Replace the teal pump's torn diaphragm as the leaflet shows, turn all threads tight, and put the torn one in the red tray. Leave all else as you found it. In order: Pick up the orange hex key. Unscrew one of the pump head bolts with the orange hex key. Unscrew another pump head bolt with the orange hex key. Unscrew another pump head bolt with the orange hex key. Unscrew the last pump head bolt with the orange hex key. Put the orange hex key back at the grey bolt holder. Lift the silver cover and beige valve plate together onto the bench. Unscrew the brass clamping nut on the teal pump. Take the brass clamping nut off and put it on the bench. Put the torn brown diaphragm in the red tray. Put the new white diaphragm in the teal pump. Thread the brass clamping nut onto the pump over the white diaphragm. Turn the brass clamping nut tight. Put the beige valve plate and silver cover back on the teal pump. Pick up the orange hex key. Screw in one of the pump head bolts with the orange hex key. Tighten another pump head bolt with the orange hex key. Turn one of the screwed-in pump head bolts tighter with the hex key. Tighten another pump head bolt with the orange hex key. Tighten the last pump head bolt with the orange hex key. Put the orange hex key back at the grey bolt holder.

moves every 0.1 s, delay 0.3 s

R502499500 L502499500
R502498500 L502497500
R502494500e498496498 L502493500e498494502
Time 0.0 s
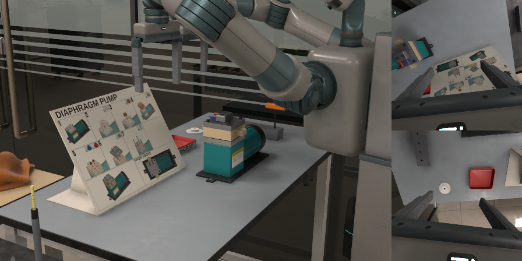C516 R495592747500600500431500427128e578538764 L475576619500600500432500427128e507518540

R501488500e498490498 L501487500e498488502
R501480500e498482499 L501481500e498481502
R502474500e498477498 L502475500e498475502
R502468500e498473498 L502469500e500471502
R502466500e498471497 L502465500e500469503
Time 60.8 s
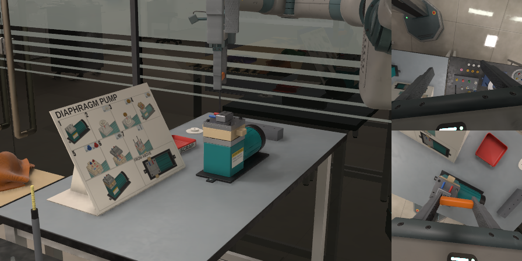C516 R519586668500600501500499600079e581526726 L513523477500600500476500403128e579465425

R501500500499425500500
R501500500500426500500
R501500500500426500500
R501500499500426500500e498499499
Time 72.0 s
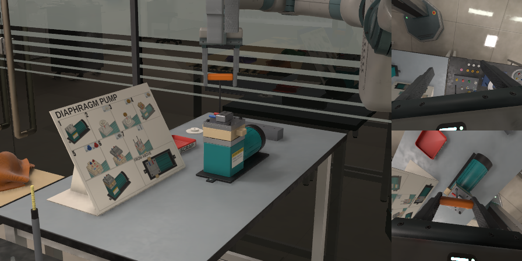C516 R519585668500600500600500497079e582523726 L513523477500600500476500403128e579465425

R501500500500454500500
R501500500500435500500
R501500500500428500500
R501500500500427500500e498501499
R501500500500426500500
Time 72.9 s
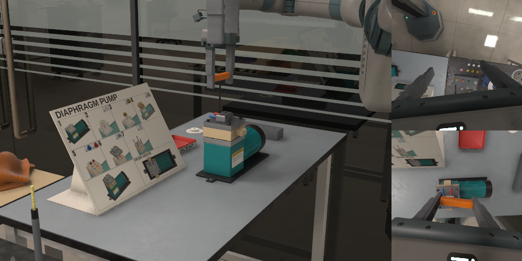C516 R519585668500600501550500587079e581524726 L513523477500600500476500403128e579466425

R501500500500425500500
R501500500500425500500e498499499
R501500500500425500500
R501500500500426500500
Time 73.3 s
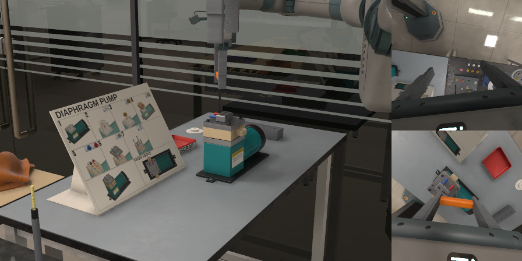C516 R519585669500600500470500595079e582524726 L513523478500600500476500403128e579465425

R501500500500426500500
R501500500500426500500
R501500500500425500500e498500499
R501500500500425500500
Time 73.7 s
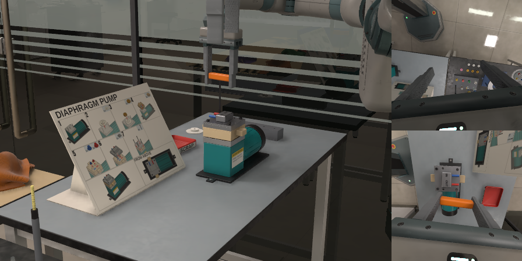C516 R519585668500600500410500543079e582524726 L513523477500600500476500403128e579465425

R501500500500425500500
R501500500500425500500
R501500500500425500500
R501500500500425500500e498500499
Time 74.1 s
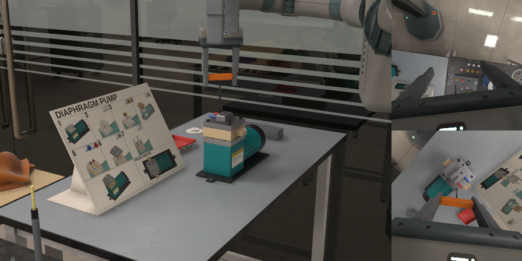C516 R519585668500600500407500463079e581524726 L513523477500600500476500403128e579466425

R501500500500426500500
R501500500500426500500
R502500500500426500500
R502500500500429500500e500501500
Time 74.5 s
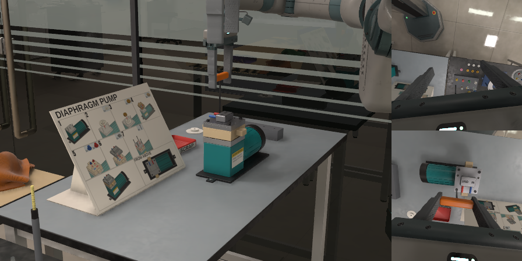C516 R519585668500600500464500407079e581525726 L513523478500600500476500403128e579466425

R502497500500448500500
R501494500500474500500
R501494500500511500500
R501494500500541500500
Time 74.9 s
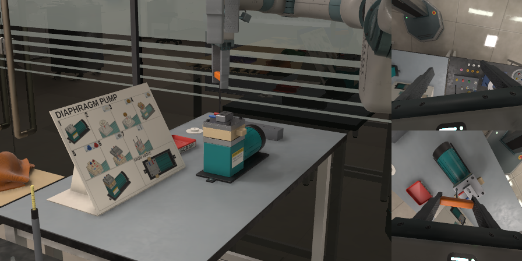C516 R519585668500600500542500409079e581525726 L513523478500600500476500403128e579465425

R501496500500562500500e499497500
R501498500499571500500e500498500
R501499500499573500500
R501500500499574500500
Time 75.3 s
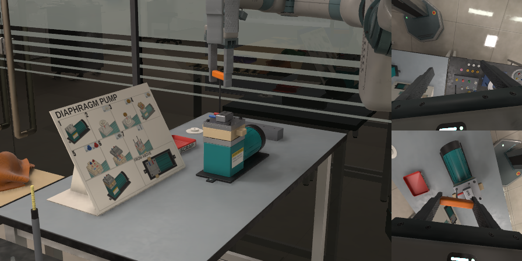C516 R519584668500600501532500405079e581524726 L513523477500600500476500403128e579465425

R501500500500574500500e499498500
R501499500500575500500
R501499500500574500500
R502499500500574500500
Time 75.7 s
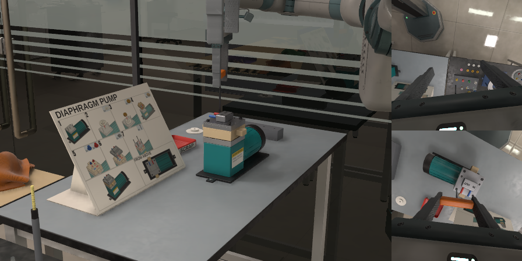C516 R519584668500600500454500411079e581524726 L513523478500600500476500403128e579465425

R501499500500574500500
R501499500500575500500e499498501
R501499500500575500500
R502499500500575500500
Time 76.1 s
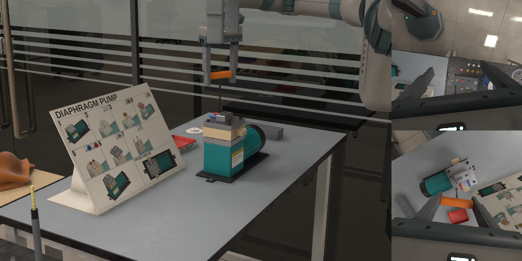C516 R519584668500600500404500473079e581524726 L513523477500600500476500403128e579465425

R502499500500575501500
R501499501500575501500e499499500
R501499501500574501500
R501499501500574500500
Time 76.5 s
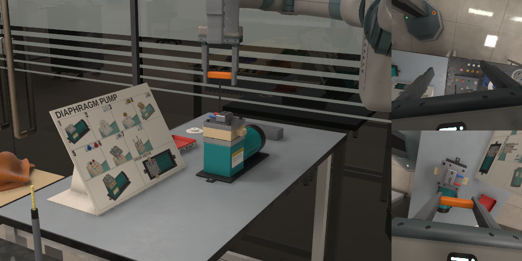C516 R519584668500600500415500552079e581523726 L513523478500600500476500403128e579465425

R501499500500574500500
R501499500500575500500e499499500
R501499500500575500500
R502499500500575500500
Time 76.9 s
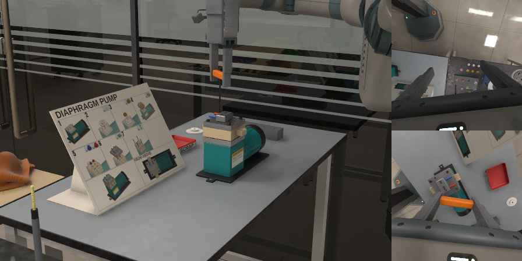C516 R519584669500600500480500598079e582523726 L513523478500600500476500403128e579465425

R502499500500575500500e499498500
R502499500500575500500
R501499500500574500500
R501499500500571500500e499498500 Le498499502
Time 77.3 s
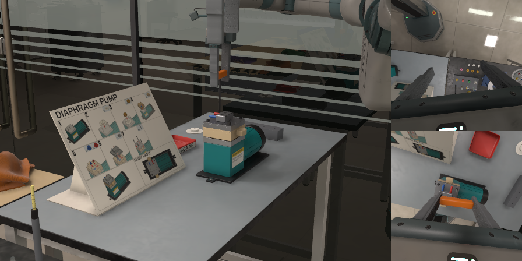C516 R519584668500600500559500581079e582523726 L513523478500600500476500403128e579465425

R501501500500552500500
R501502500
R502504500
R501504500
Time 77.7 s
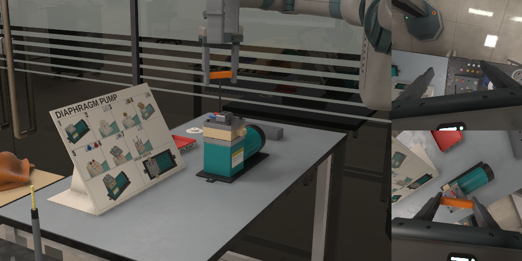C516 R519584668500600500599500514079e582522726 L513523478500600500476500403128e579465425

R501503500500501500500
hold
hold
hold
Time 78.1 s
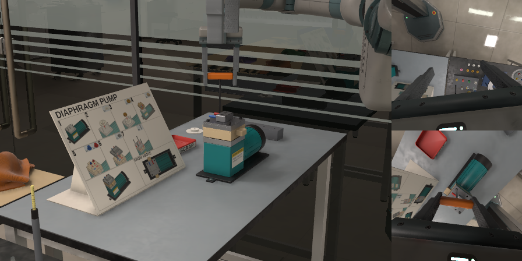C516 R519585668500600500600500497079e582523726 L513523478500600500476500403128e579465425

R502500500500477500500
R502500500500454500500
R502500500500435500500
R501500500499428500500e500501501
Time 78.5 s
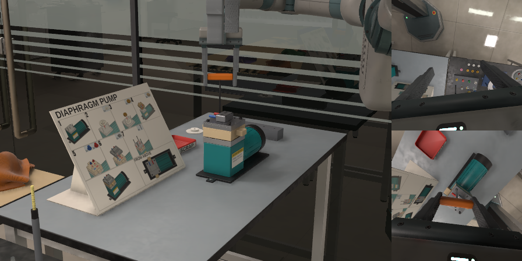C516 R519585668500600500600500501079e581523726 L513523477500600500476500403128e579465425

R501500500499426500500
R501500500499425500500
R501500500500425500500e499500500
R501500500500425500500
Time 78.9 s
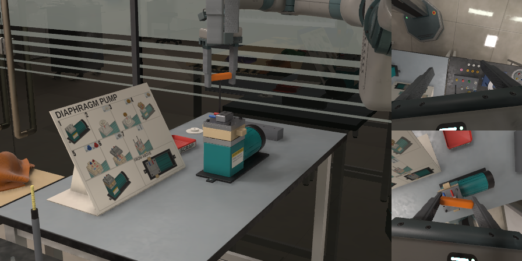C516 R519585669500600500573500568079e582523726 L513523477500600500476500403128e579465425

R501500500500425500500
R501500500500425500500
R501500500500425500500e499500500
R501500500500425500500
